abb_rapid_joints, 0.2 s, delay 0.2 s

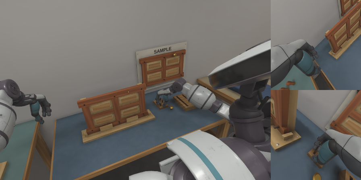R joints 69 31 -33 88 46 -67 7, 868 -168 842, 4 12 -99, 92 38 8, 24, tips 21 36 153, 34 80 154, 9 80 154. L joints 135 83 -94 89 99 -67 -12, 700 618 1134, 0 0 -100, -96 29 0, 37, tips 22 -29 153, 33 -86 155, 9 -86 155. Torso joints 429. Base. Camera -65 369 1610, 82 -28 -50, -37 -93 -9
T_ROB_R: MoveAbsJ [69.1,30.5,-32.9,88.2,46.1,-66.9,7.4], vmax, fine, tool0;
T_ROB_R: g_MoveTo 23.6;
T_ROB_R: Set_thumb [21.0,35.8,153.0];
T_ROB_R: Set_index [33.8,79.9,154.2];
T_ROB_R: Set_middle [9.3,79.9,154.3];
T_ROB_L: MoveAbsJ [135.2,83.0,-94.0,88.9,98.9,-66.9,-11.6], vmax, fine, tool0;
T_ROB_L: g_MoveTo 36.7;
T_ROB_L: Set_thumb [21.9,-29.0,153.2];
T_ROB_L: Set_index [33.4,-86.1,154.5];
T_ROB_L: Set_middle [8.8,-86.2,154.8];
Set_torso [428.9];
Set_base [0.0,0.0,0.0];

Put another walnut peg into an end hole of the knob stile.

T_ROB_R: MoveAbsJ [69.1,30.6,-32.9,88.3,46.1,-66.8,7.4], vmax, fine, tool0;
T_ROB_R: g_MoveTo 15.5;
T_ROB_R: Set_thumb [21.1,40.8,153.0];
T_ROB_R: Set_index [33.8,75.9,154.2];
T_ROB_R: Set_middle [9.3,74.9,154.3];
T_ROB_L: g_MoveTo 37.0;
T_ROB_L: Set_thumb [21.7,-28.5,153.2];
T_ROB_L: Set_index [33.2,-86.7,154.6];
T_ROB_L: Set_middle [8.8,-86.2,154.7];
